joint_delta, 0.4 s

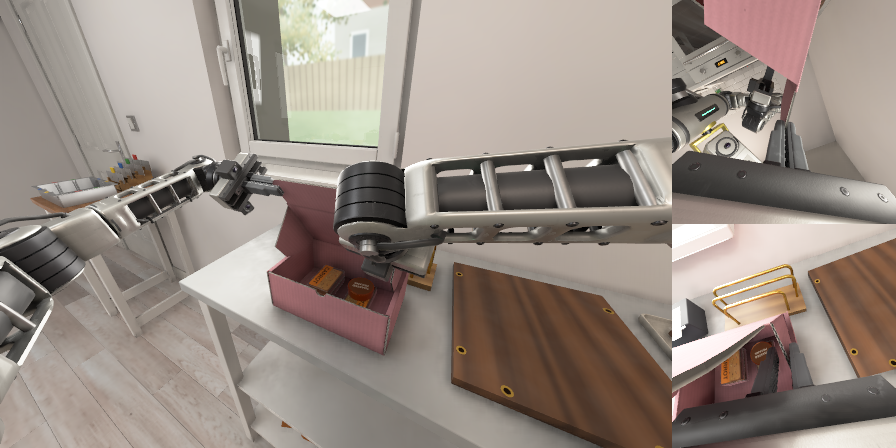R joints 113 2 -95 102 -111 93 109, 453 56 1016, 69 -7 -72, -16 -99 -5, 16. L joints 80 64 -68 69 -8 93 64, 459 279 1117, -11 -99 0, 80 -9 59, 2. Torso joints 332. Base. Head 21 26. Camera 126 33 1237, 84 33 -44, 36 -93 0

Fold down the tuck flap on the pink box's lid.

R525519530536528522493513 L470518521531494494393499 B500500500 E500500
